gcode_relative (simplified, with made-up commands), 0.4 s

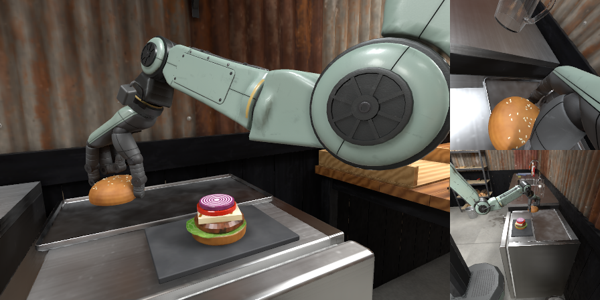R 665 235 95, 1 0 -100, 76 65 1, 54, tips 19 7 149, 19 107 150, 8 53 84, -13 49 75. Camera 140 284 240, 86 -49 -16, -50 -86 -4

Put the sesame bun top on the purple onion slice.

G91 G1 X-58.2 Y-63.2 Z21.6 A0.0 B0.0 C0.0 S52.5
M100 (thumb) 0.1 -1.2 -0.6
M100 (index) 0.0 1.2 -0.1
M100 (middle) 0.0 0.0 0.9
M100 (ring) 0.0 -0.2 1.2
